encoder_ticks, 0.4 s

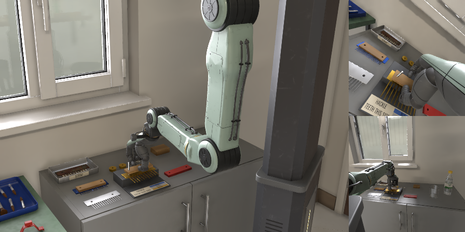R joints 30 -5 100 4 -64 -3, 483 -196 855, -7 8 -99, 88 -46 -10, 14, tips 22 33 129, 23 79 130, 8 54 75, -13 51 67. Torso joints 795. Base. Camera -319 1050 1653, 43 -83 -36, -88 -47 2
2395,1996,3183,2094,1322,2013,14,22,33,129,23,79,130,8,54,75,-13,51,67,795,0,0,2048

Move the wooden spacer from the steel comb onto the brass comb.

2394,1996,3164,2093,1340,2012,15,22,32,129,23,80,130,8,53,76,-13,51,67,795,0,0,2048
